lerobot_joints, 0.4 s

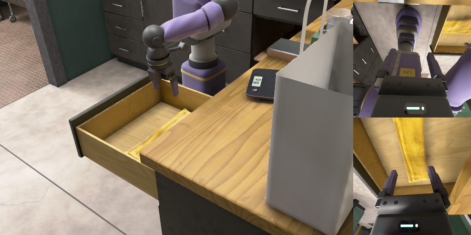R joints 82 1 105 113 -77 -88 -32, 197 -373 889, -1 14 -99, 99 10 0, 68. L joints 110 11 -71 114 114 -103 109, 226 -29 1120, 0 0 -100, 0 -100 0, 68. Torso joints 384. Camera 975 -1021 1478, -62 54 -57, 69 72 -7
{"right_j1.pos": 82.0, "right_j2.pos": 0.8, "right_j3.pos": 105.2, "right_j4.pos": 113.0, "right_j5.pos": -76.9, "right_j6.pos": -88.2, "right_j7.pos": -32.2, "right_grip.pos": 100, "left_j1.pos": 110.2, "left_j2.pos": 10.6, "left_j3.pos": -70.8, "left_j4.pos": 113.9, "left_j5.pos": 113.8, "left_j6.pos": -103.0, "left_j7.pos": 108.7, "left_grip.pos": 100, "t1.pos": 383.9}

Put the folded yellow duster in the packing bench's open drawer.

{"done": true}
